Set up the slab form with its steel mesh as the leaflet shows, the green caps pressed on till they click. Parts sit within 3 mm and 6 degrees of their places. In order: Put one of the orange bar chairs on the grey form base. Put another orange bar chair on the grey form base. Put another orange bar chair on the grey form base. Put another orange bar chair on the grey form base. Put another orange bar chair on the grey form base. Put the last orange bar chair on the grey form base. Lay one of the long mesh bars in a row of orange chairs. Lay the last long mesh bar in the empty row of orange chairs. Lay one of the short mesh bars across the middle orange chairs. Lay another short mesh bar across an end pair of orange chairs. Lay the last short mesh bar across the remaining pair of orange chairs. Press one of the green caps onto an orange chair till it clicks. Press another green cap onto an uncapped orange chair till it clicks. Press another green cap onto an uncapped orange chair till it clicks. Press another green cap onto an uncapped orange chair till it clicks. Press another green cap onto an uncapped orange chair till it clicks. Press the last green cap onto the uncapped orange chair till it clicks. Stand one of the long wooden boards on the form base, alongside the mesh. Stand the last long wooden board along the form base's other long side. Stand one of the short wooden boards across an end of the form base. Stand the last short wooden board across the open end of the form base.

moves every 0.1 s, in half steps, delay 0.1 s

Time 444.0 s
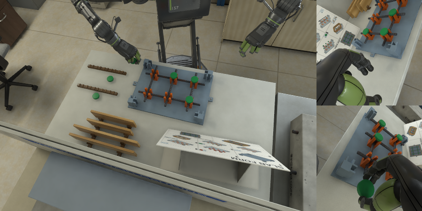C563 R448702415500600500593501463031t515523624i524569625m506569625r491541558l479540552e380651481 L586682406501600500582499557049t515485624i524421625m506422625r490460566l478460560e645660476

R594502455498492499500t502518496i498490498l500501499
R588510460498490499500r499501499
R564520473498490499500r500502499e529506422
R538524485500492500500
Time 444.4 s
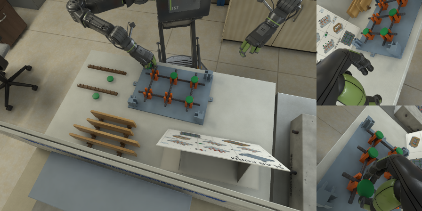C563 R469703405500600500595500469031t515523624i524569626m506569625r490542556l478541551e386654456 L586682406501600500582499557049t515485624i524421625m506422625r490460566l478460560e645660476

R515514493
hold
hold
R499498502498500499500
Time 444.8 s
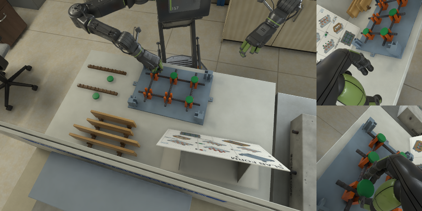C563 R474706403500600500596500473031t515523624i524569626m506569625r490543556l478541551e389655450 L586682406501600500582499557049t515485624i524421625m506422625r490460566l478460560e645661476

R499498502
hold
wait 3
R498498503
hold
